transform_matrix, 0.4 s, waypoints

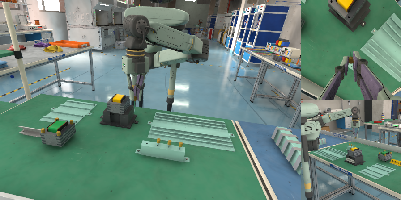R 720 28 194, 1 0 -100, -64 77 0, 10. Base. Camera 1325 186 466, -90 -14 -42, -18 98 6
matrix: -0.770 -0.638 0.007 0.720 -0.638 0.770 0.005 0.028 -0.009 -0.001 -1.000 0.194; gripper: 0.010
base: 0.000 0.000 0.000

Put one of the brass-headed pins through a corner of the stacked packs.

matrix: -0.909 -0.416 -0.003 0.638 -0.416 0.909 -0.001 -0.048 0.003 0.000 -1.000 0.197; gripper: 0.008
